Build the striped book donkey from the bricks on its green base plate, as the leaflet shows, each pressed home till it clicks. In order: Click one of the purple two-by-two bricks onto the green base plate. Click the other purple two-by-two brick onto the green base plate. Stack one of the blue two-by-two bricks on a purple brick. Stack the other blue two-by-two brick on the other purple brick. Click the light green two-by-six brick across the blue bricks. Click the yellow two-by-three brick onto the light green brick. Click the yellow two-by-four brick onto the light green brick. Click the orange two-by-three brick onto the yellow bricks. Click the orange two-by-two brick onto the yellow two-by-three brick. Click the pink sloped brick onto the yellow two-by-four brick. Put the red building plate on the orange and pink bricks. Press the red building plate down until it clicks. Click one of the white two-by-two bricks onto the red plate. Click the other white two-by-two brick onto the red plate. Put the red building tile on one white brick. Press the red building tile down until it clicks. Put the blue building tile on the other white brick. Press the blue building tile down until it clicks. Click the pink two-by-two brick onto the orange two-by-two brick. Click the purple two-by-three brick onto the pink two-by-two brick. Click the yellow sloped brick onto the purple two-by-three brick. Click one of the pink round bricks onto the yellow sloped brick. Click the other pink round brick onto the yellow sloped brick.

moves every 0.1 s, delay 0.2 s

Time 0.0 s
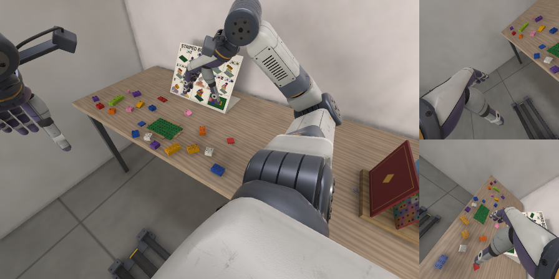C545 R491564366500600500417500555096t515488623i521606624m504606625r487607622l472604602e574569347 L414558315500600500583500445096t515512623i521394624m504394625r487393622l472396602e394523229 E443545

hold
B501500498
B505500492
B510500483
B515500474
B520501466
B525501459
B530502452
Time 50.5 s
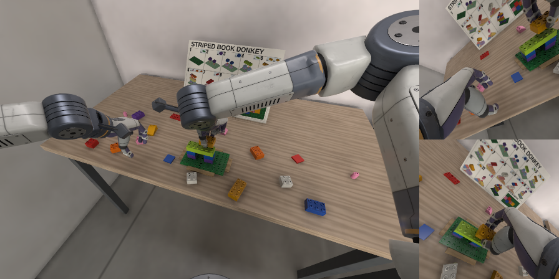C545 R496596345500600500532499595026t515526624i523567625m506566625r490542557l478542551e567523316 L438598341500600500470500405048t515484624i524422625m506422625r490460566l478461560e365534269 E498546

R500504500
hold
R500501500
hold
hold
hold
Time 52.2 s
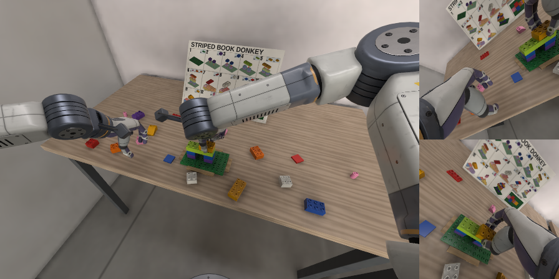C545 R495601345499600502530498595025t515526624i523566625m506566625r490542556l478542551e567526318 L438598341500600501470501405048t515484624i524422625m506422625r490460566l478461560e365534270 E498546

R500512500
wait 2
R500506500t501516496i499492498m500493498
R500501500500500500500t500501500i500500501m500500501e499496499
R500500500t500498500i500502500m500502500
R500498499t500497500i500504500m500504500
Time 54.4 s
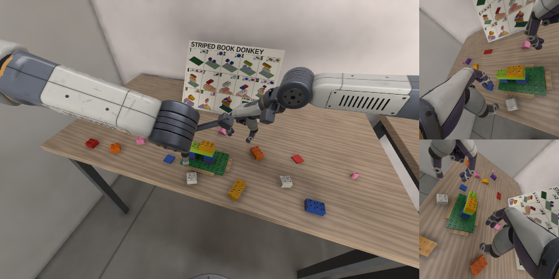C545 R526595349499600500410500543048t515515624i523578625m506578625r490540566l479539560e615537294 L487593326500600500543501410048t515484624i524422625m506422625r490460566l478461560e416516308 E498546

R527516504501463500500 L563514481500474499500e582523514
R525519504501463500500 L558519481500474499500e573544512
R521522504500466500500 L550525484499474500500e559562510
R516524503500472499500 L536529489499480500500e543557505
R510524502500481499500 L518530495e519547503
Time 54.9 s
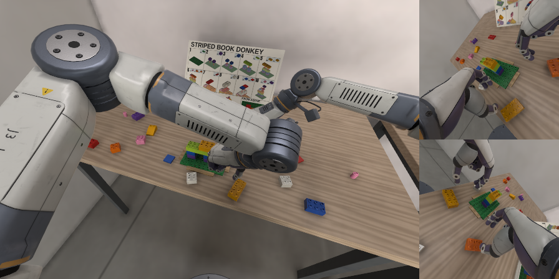C545 R539604351499600500402499482048t515515624i523578625m506578625r490540566l479539560e614549296 L516603317499600499580500439048t515484624i524422625m506422625r490460566l478461560e457533316 E498546

R504518500501490499500 L505522498501498499500e505531502
R501509500 L500511499e500515501
R500502500500499500500 Le498505501
L500500500
hold
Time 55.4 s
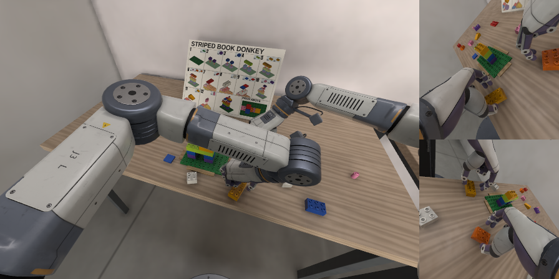C545 R541611351500600500405500469048t515515624i523578625m506578625r490540566l479539560e612553299 L519611316500600500582500443048t515484624i524422625m506422625r490460566l478461560e462548316 E498546

hold
L501505500t500495500i500505500m500504500
L502510499
L502515499t500495500i500505500m500504501e503513500
Re500502499 L501515500t500496500i500505500m500504501e501515500
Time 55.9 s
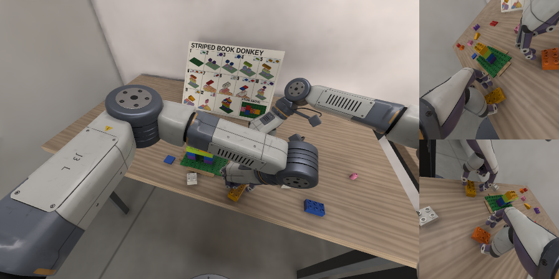C545 R541611351500600500405500469048t515515624i523578625m506578625r490540566l479539560e612553299 L520614316500600500582500443040t515480624i524426625m506425625r490460566l478461560e463550316 E498546

L500510501t500496500i500505500m500505500
L499503500t500496500i500505500m500506500
Lt500496500i500505500m500506500
Lt500495500i500505500m500505500
Lt500498500i500501500m500501500
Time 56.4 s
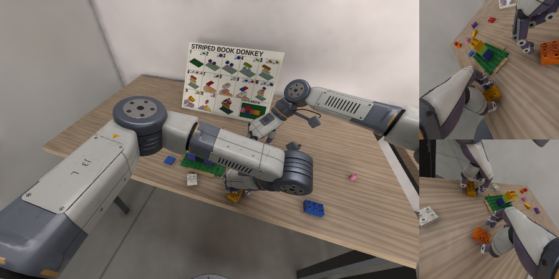C545 R541612351500600500405500469048t515515624i523578625m506578625r490540566l479539560e612554299 L520618316500600500582500443029t515477625i524433626m506432626r490460566l478461560e463554316 E498546

Lt501487496i499505498m500505497r500500498l500500499
Lt502475492i498511496m500511495r500500497l501500497
L500498501t503468488i498515495m500515494
L499484501500501500500t503470489r500500497l501499497
L496469504500504500500i498516495m499515494r500500497l501499497e491476502
L487459512500515500500e475463504
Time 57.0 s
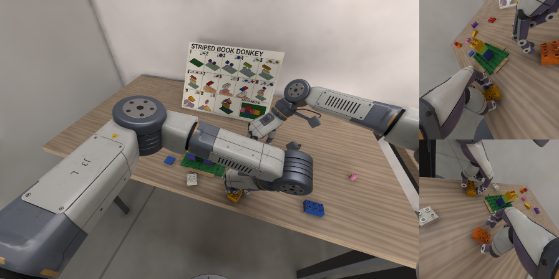C545 R541612351500600500405500469048t515515624i523578625m506578625r490540566l479539560e612554299 L520617316500600500582500443026t515474624i524433625m507433625r490460563l479461557e462553316 E498546

Re500497500 L476455521500526500500r500500497l500500498e457459504
L467459528500532500500e441456501
L463467532500535500500r500499497l500500498e434449493
L461475534500535500500e429460487
L461480535500535501500e424483485
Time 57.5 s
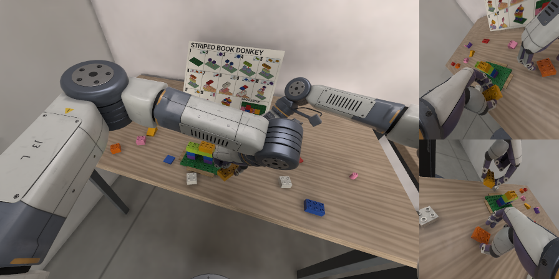C545 R541611351500600500405500469048t515515624i523578625m506578625r490540566l479539560e612553299 L507595327500600500549500413025t515474624i524433625m506433625r490460559l479460553e440531317 E498546

L460487535500536500500r500499498l500499499e422506483
L461492534500536500500
L465500530500534500500
L471506525500530500500r499499499l500499499
L481516517500520500500
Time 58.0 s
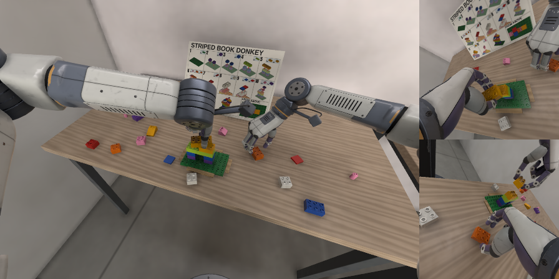C545 R541611351500600500405500469048t515515624i523578625m506578625r490540566l479539560e612553299 L488588344500600500488500401025t515474624i524433625m506433625r490458556l478459552e403530307 E498546

L490521509500511500500
L497520503
L500513501
L501508500501500500500
L500506500
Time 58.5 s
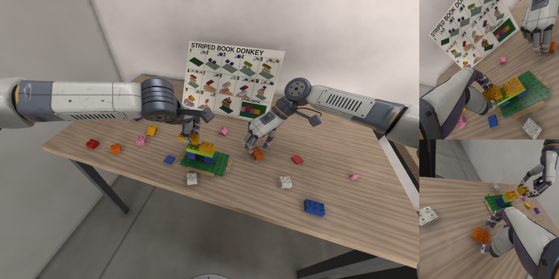C545 R541611351500600500405500469048t515515624i523578625m506578625r490540566l479539560e612553299 L482596349500600500468499405025t515474624i524433625m506433625r490458556l478458551e394538304 E498546

L500505499
hold
L500501500
hold
hold
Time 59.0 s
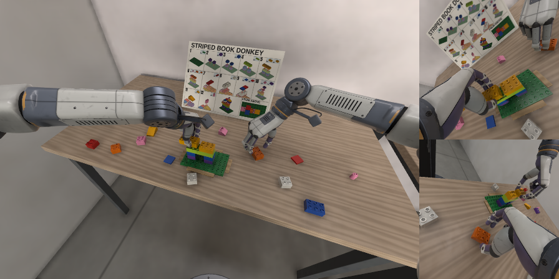C545 R541611351500600500405500469048t515515624i523578625m506578625r490540566l479539560e612553299 L482599349500600500468500405025t515474624i524433625m506433625r490458556l478458551e394539304 E498546

L503501499500499499500
L506502497500499498500e504498502
L505502497
L502502499
hold
L500502500
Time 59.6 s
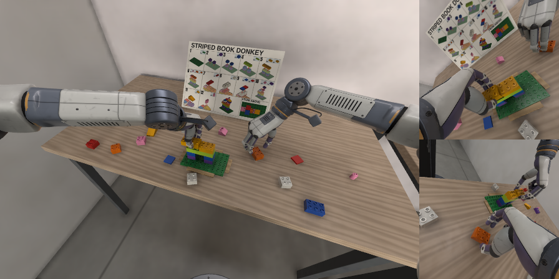C545 R541611351500600500405500469048t515515624i523578625m506578625r490540566l479539560e612553299 L484599348501600500469501405025t515474624i524433625m506433625r490458556l478458551e395539305 E498546

L500502500
L500504500
L500507500
L500510500
L500512500
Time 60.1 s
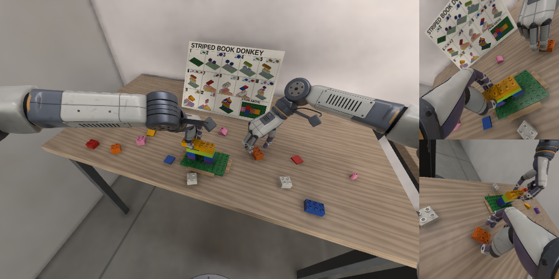C545 R541611351500600500405500469048t515515624i523578625m506578625r490540566l479539560e612553299 L484601348502600500469501405025t515474624i524433625m506433625r490458556l478458551e395540305 E498546

L500515500
hold
L499512500
hold
hold
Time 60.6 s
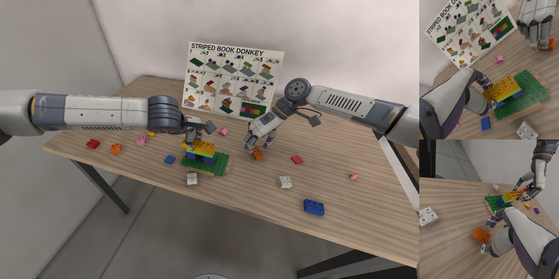C545 R541611352500600500405500469048t515515624i523578625m506578625r490540566l479539560e612553300 L484602349502600501469502405025t515474624i524434625m506434624r490458556l478458551e395541306 E498546

R502506501t500505500i500495500m500495500 L500506500t502484496i499507498m500507498
R503511501 L500501500500500500500t500500501i500501500m500501500
R502515501i500495500 L500500500t500502500i500498500m500498500
R501514501t500504500i500495500m500496500 L499498499t500503500i500496500m500496500
R500509500i500495500m500496500 L497486500500499500500t500509499i500489500m500489500r500501502l500501501
Rt500504500i500495500m500496500 L491474501500497500500i500489500m500490500r501503503l501503503
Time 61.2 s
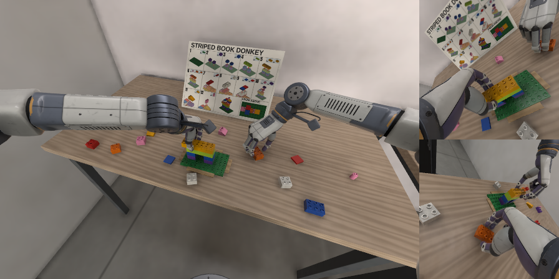C545 R542617351500600500405500469035t515521624i523570625m506572625r490540566l479539560e612555299 L484601348502600501469502405033t515478624i524430625m506430625r490458556l478458551e395540305 E498546

Rt500504500i500495500m500496500 L472474504500492500500t500506500i500494500m500494500r500501506l500501504e484484485
Rt500504500i500495500m500496500 L452482506500486501500t500501500r500501504l501501503
Rt500499500i500499500m500496500 L439491507499484500500r500500503l500499504
R499498500t501505499i500496499m500498499 L436498507499484500500r500500502l501501504
R499486500t502518495i499491497m500494497r500501498l500501498 L436503508499484501500r500500502l501501504e469505469
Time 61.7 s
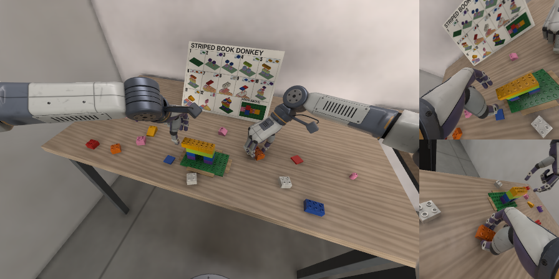C545 R542617351500600500405500469030t515522625i524566626m506567625r490540566l479539560e612556299 L463592351502600501489501401048t515485624i524422625m506422625r490460562l478460556e384536296 E498546

R496471500500498500500t503530491i498486496m500490496r500500497l500500497 L437506508500485501500r500500502e473504469
R486459499500492500500t503532489i498484495m499487495l501500497 L438508508500486501500m500500501r500500502l500500501
R473454497500484500500r500500497l501500497 L436511507500485501500r500500502
R460456497500479500500i498483494m499486495r500500497e468479525 L437516508499485501500
R453462497500477499500l500500498 L439520508499485500500
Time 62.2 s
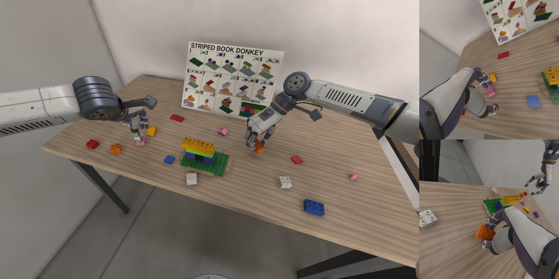C545 R536602351499600500409500458026t515525624i524566626m506567625r491540563l479539556e608550302 L434595355500600501513501401048t515485624i524422625m506422625r490460565l479461560e369540280 E498546

R448469496500476499500r500500497l500500498 L446523507500486500500e488509480
R444474495500475500500 L452527505500486501500
R441480495500474500500r499501497l500501498 L467527504500490501500
R441486495500473500500e431493523 L482525503500494500500
R443494495500473500500e428495518 L493516501
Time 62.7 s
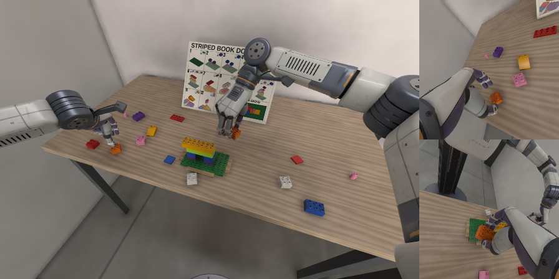C545 R509586349500600501435500424026t515525624i524565625m506567625r491540558l479540553e582543317 L408607358500600500536500407047t515485624i524422625m506422626r490460566l479461560e364546271 E498546

R451503496500475500500r500501499l500501499e435498510 L498506500
R468513497500482500500e455506505
R485520499500491500500e478509502
R496519500500497500500r500501499l500501499e493509501
R500513500
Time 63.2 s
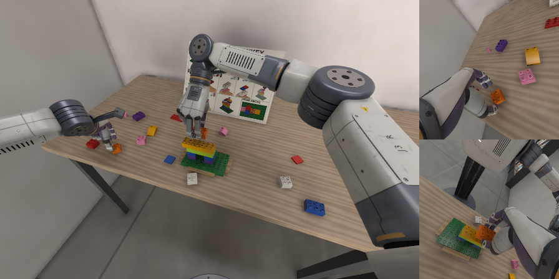C545 R488589347500600500467500406026t515525624i524565625m506567625r490541557l478541552e555544322 L406611358500600500538500408047t515485624i524422625m506422626r490460566l479461560e364547271 E498546

R500508500
R500505500
R500504500
R500503500
R500502500
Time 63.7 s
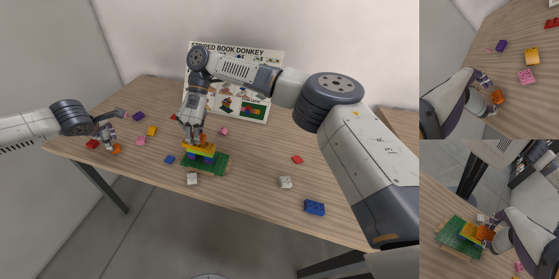C545 R488593347500600500468500405026t515525624i524565625m506567625r490542556l478542551e555546322 L406611358500600500538500407047t515485624i524422625m506422626r490460566l479461560e364547271 E498546

hold
hold
R500503500500503500500
R499505499499505499500
R499506499499504499500
R499505499
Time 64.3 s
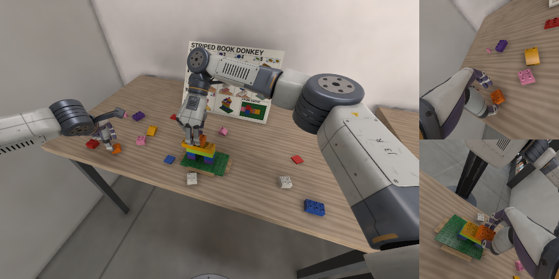C545 R488595347501600499464500407026t515525624i524565625m506567625r490542556l478542551e555547322 L406611358500600500538500408047t515485624i524422625m506422626r490460566l479461560e364547271 E498546

R500507500
R500510500
R500513500500500500500
R500516500
hold
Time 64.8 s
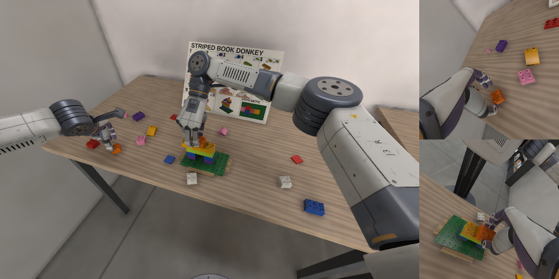C545 R487597347501600500463500407025t514525624i524565625m506566624r490542556l478542551e555548323 L406611359500600500538500408047t515485624i524422625m506422626r490460566l479461560e364547271 E498546

hold
R500513501
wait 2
R500506501t502517496i499492498m500494498 L502506501t500495501i500504501m500506500
R500501501500500500500t501500500i500499500m500499500 L503512500
R500500501t500498500i500502500m500502500 L503516500i500505500m500506499
R501498500t500496500i500504500m500504500 L501515500t500495500i500507500m500506500
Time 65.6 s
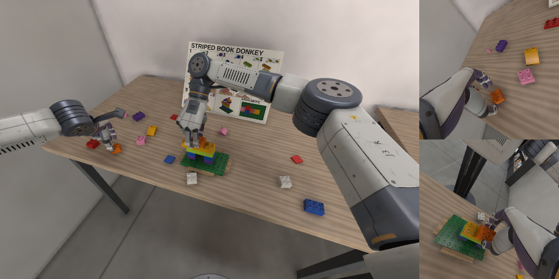C545 R487597347501600500463500407026t514524624i524565625m506566624r490542556l478542551e556548323 L406612358500600500538500408043t515482624i524424626m506425626r490460566l479461560e364548272 E498546

R502487499500501500500t500491500i500512500m500511500r500499502l500499501e504490499 L500509500t500495500i500507500m500505500
R503475498500505500500i500512500m500511501r500497503l501497503 L500504500t500495500i500506500m500505500
R509473495500516500500t500496500i499508500m500507501r500499506l500499504 Lt500495500i500507500m500506500
R516482492500526500500r500500504l500499503 Lt501494499i499504499m500503499
R522488490500532500500r500499503l500501504e558491488 Lt502481495i499509497m500507497r500499498l500500498
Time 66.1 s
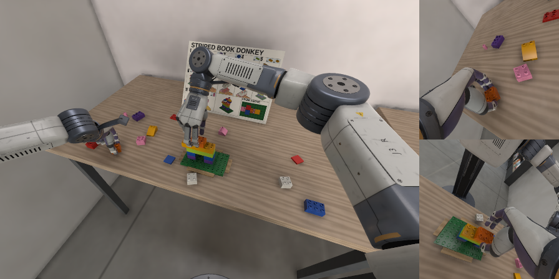C545 R489589346501600500454500411049t514514624i524578625m506578625r490540560l478540554e561544322 L407617358500600500538500407029t515477625i524433626m506433626r490460566l479461560e365549272 E498546

R524493487500534501500r500500502l501499504e558490485 L501498500t503470489i498513495m499512494r500500497l501500497
R525496486500535501500r500500502l501499504e560491479 L503484499t503468488i498515495m499514494r500500497
R526498485500534501500r500500502e557492475 L508468499500502500500t503468488i498517494m499516493r500500497l501499497
R527499485499534500500r500500502 L523459497500507500500m500516494r500500497
R528501485499534500500 L539459494500511500500r500500497l500499498
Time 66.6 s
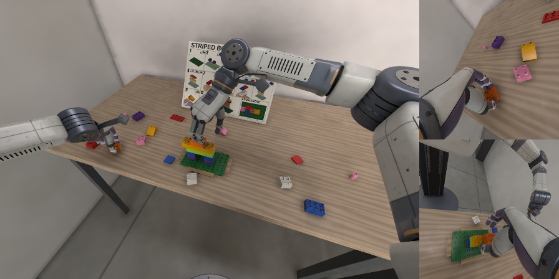C545 R500586340500600500415501448048t514515624i523578625m506578625r490540564l479539559e591539313 L408613358500600500538500407025t515474624i524434625m506434625r490460563l479461557e364547272 E498546

R527503486500534500500r500501501 L551463492500512501500i497517495r500500497l500500498e511482517
R527505486500534501500 L557469492499513500500e515482523
R527506485500534501500 L562474491499513500500r500499497l500499498e519482527
R527508485500534500500 L562479491500513500500e524484530
R526511486500535500500 L564482490500513500500e526485531
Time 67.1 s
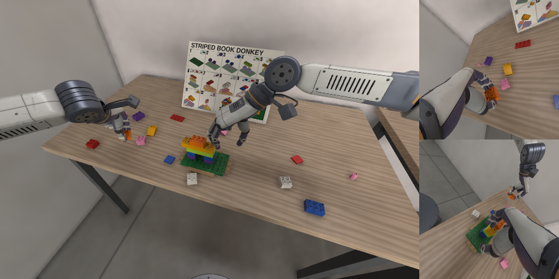C545 R514587332500600500400500506048t514515624i523578625m506578625r490540566l479539560e613535296 L431594354500600500519500402025t514474624i524434626m507434625r490460559l479460553e370539280 E498546

R524512487500534500500 L564484491500513500500t504468488r500499499l500499499e530486532
R522515488500533500500 L566488490499513500500e534487533
R519517490500530500500 L566489491499513500500e537487532
R513518494500522500500 L566492491500514499500t505468488m498516493r499499499e540488530
R507518496500514500500 L566495491500514499500
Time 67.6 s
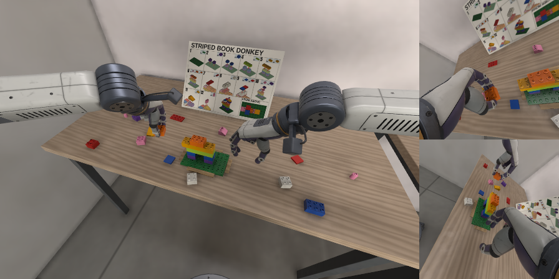C545 R526593325500600501421499561048t514515624i523578625m506578625r490540566l479539560e623534282 L464586349499600500496500400025t514474624i524434626m507434625r490458556l478458551e387531297 E498546

R503512498500507500500 L562501491500514499500
L556506491500514500500
L539514494500510500500
R500500500 L522520497500506499500e515507509
L507519499e505507504
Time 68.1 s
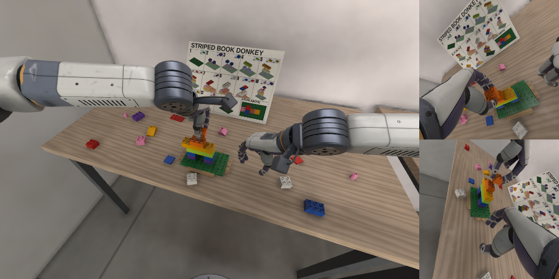C545 R529599324499600501433499575048t514515624i523578625m506578625r490540566l479539560e624536281 L496586344499600500471500404025t515474624i524434626m506434625r490458556l478458551e407531310 E498546

L501513500
L500508499
L500506500
L500504500
L500503500
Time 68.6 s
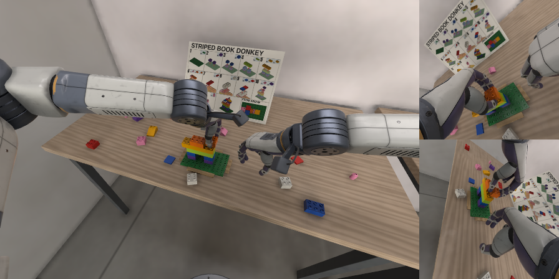C545 R529599324499600501433499574048t514515624i523578625m506578625r490540566l479539560e624536281 L499593344500600500468500405025t515474624i524434626m506434625r490458556l478458551e408534311 E498546

hold
Lt503468488r500499500
hold
hold
L496501501500502499500
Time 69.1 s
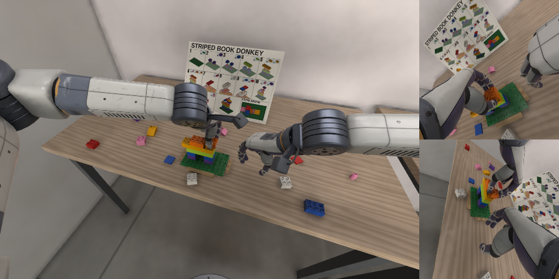C545 R529599324499600501433499574048t514515624i523578625m506578625r490540566l479539560e624536281 L499594344500600500468500405025t515474624i524434626m506434625r490457556l478458551e409534311 E498546

L493502501500503498500
L493502501
L497502501
hold
hold
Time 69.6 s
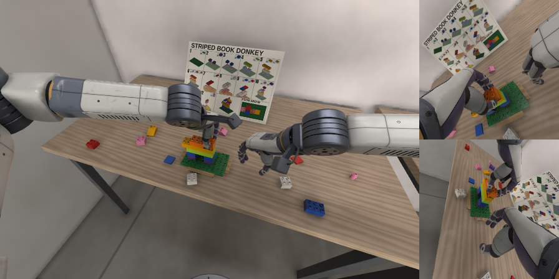C545 R529599324499600501433499574048t514515624i523578625m506578625r490540566l479539560e625536281 L497595344502600500466501406025t515474624i524434626m506434625r490457556l478458551e405536310 E498546

L500502500
L500504500
L500507500
L500508500
L500510500
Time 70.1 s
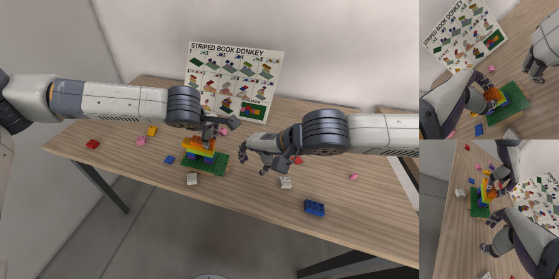C545 R529599324499600501433499574048t514515624i523578625m506578625r490540566l479539560e624536281 L497596344502600500466501406025t515475624i524434626m505434625r490457556l478458551e405536310 E498546

L500512500
L500510500
Lt503468488m500514494
hold
hold
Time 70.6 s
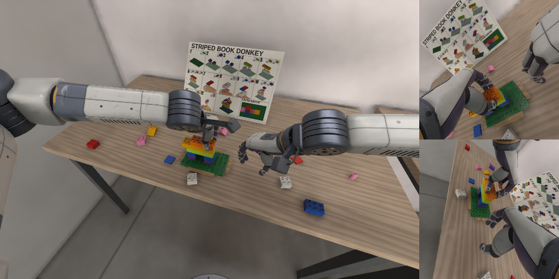C545 R529599324499600501433499574048t514515624i523578625m506578625r490540566l479539560e624537282 L497597345502600501466501406025t515475624i524434626m506435624r490457556l478458551e405537311 E498546

L500505500t501483496i499509498m500507498
L500501500500500500500t500500501i500500501m499500500
L500500500t500502500i500498500m500498500
R500498502499501500500 L499498500t500503500i500496500m500496500
R497491508500507499500 L496485499t500508499i500489499m500490500r500501502l500501501
R494485518500513499500 L489471499500501500500t500509499i500489499m500489500r500500504l501502505e488482490
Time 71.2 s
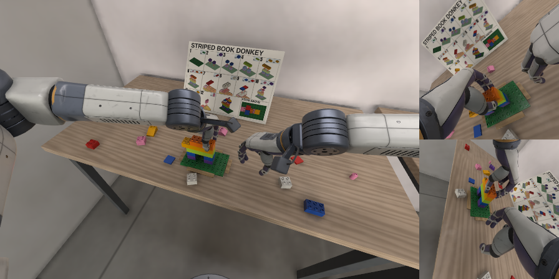C545 R529599324499600500434499575048t514515624i523578625m506578625r490540566l479539560e624536281 L497597344502600501466501406031t514478625i524432626m506432625r490457556l478458551e405537310 E498546

R489484533500521500500 L468470498500502500500t501506499i500493499m500493500r500501505l500501503e470483479
R485488546500527500500 L447479497500503501500t501501500i500498500m501498500r500501503l501502503e452493468
R481495555500530500500e458484541 L433491497500503501500r500503504l501502503e442504459
R480500558500530500500e453488541 L430499497499503501500e443510454
R481504558500530499500e450494539 L432506496499503501500r500501503e449515451
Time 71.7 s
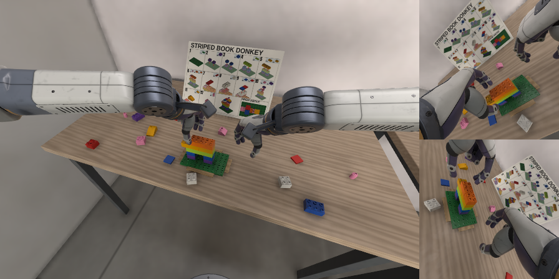C545 R523593345500600500471500596048t514515624i523578625m506578625r490540566l479539560e611529295 L474585343501600501462501407048t515485624i524422625m506422625r490460563l479462557e387533298 E498546

R482507558501530499500e447500537 L433511496499503501500r500500502l500500501e454518448
R482513556501530500500e445506533 L438518496e462519451
R483518556501530500500e443511530 L443523497500502501500r500500502l500499501e469519455
R485525548501528499500e445517526 L460526498500502501500e481516468
R488530539501525499500e452521520 L476526499l500499501
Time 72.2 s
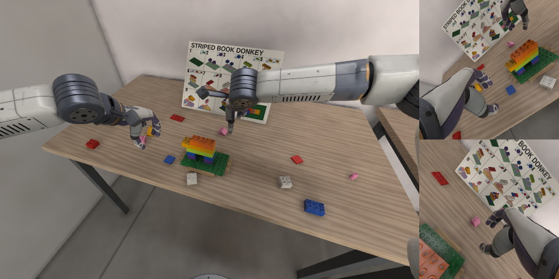C545 R514598372500600499519501598048t514515624i523578625m506578625r490540566l479539560e584530314 L445592342500600500459500409047t515485624i524422625m506422625r490460565l479462558e365541273 E498546

R493532523501516500500e468521513 L490516499500501500500
R498529509e487517506 L497506499
R501518501e497509502
hold
hold
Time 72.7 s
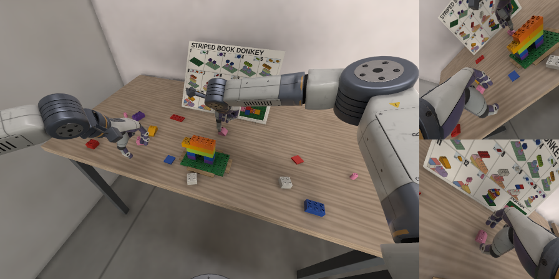C545 R511611382500600500542500591048t514515624i523578625m506578625r490540566l479539560e570538320 L438599341500600500457500410047t515485624i524422625m506422625r490460566l478461559e362545268 E498546

L500500501
hold
Lt500501500i500499500
Lt499506501i498492501m499509497
Lt499516501i495482501m498525480
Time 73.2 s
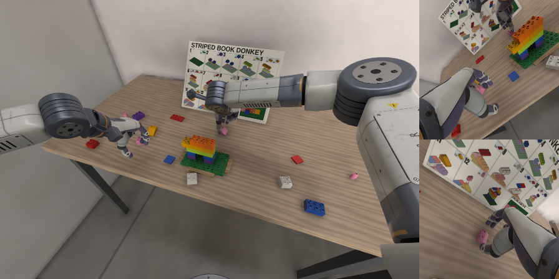C545 R511611382500600500542500591048t514515624i523578625m506578625r490540566l479539560e570538320 L438599341500600500457500410048t515485624i524421626m506423625r490460566l478461559e362545268 E498546

Lt500521500i494480500m499532461
Lt501521498i494484498m501522457
Li496490497
Lm501501489
Lm500500496
